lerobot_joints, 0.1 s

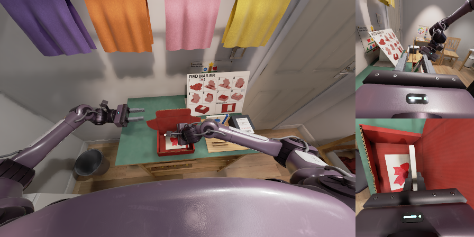R joints 34 40 -69 110 -37 -49 19, 443 -26 947, 44 31 -84, 89 0 46, 10. L joints 37 52 -51 77 -54 61 19, 492 145 1100, 0 -100 0, -100 0 0, 40. Torso joints 888. Base. Head -5 56. Camera 127 -5 1587, 55 -5 -83, -9 -100 0
{"right_j1.pos": 33.8, "right_j2.pos": 40.0, "right_j3.pos": -69.0, "right_j4.pos": 110.2, "right_j5.pos": -37.0, "right_j6.pos": -49.0, "right_j7.pos": 19.4, "right_grip.pos": 9, "left_j1.pos": 36.7, "left_j2.pos": 51.9, "left_j3.pos": -50.8, "left_j4.pos": 76.7, "left_j5.pos": -54.1, "left_j6.pos": 61.2, "left_j7.pos": 18.8, "left_grip.pos": 37, "t1.pos": 887.8, "forward.pos": 0.0, "left.pos": 0.0, "turn_left.pos": 0.0, "pan.pos": -4.9, "tilt.pos": 56.0}

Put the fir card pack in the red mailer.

{"right_j1.pos": 33.7, "right_j2.pos": 40.1, "right_j3.pos": -69.4, "right_j4.pos": 110.0, "right_j5.pos": -35.9, "right_j6.pos": -48.7, "right_j7.pos": 18.6, "right_grip.pos": 0, "left_j1.pos": 36.7, "left_j2.pos": 51.9, "left_j3.pos": -50.8, "left_j4.pos": 76.7, "left_j5.pos": -54.2, "left_j6.pos": 61.2, "left_j7.pos": 18.8, "left_grip.pos": 37, "t1.pos": 887.9, "forward.pos": 0.0, "left.pos": 0.1, "turn_left.pos": 0.0, "pan.pos": -4.9, "tilt.pos": 56.0}
